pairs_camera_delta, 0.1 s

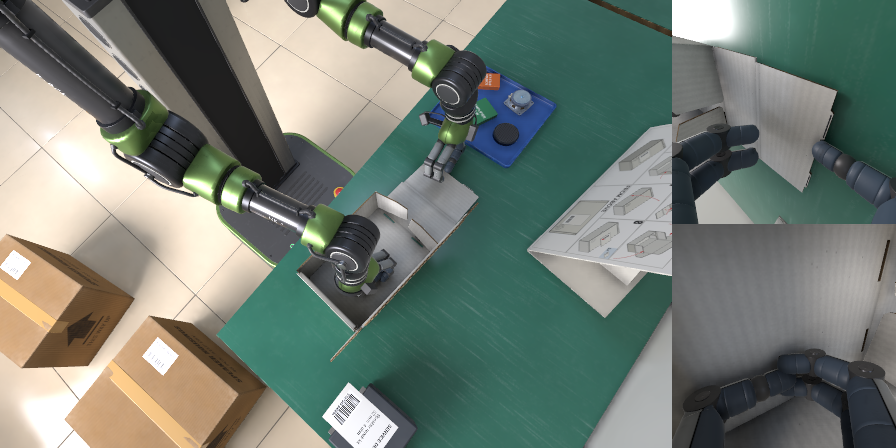R 100 112 849, 51 11 85, 59 -76 -25, 0, tips 0 1 124, 12 3 125, -12 1 128. L 239 -109 882, -13 81 57, 63 -37 68, 46, tips 0 33 131, 12 -29 131, -12 -29 131. Base. Camera 846, -11 -32 -94

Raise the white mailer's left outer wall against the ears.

R: position x=-2 y=+2 z=+7 rotation rx=-0.1 ry=-0.1 rz=+0.0 grip=+1 thumb thumb_x=+0 thumb_y=+11 thumb_z=-9 index index_x=+0 index_y=-13 index_z=-4 middle middle_x=+0 middle_y=-11 middle_z=-7 | L: position x=-3 y=-2 z=-15 rotation rx=-4.5 ry=-4.1 rz=+1.9 grip=-16 thumb thumb_x=+0 thumb_y=-7 thumb_z=-2 index index_x=+0 index_y=+0 index_z=+0 middle middle_x=+0 middle_y=+0 middle_z=+0 | base forward=+0 left=+0 turn_left=+0.0
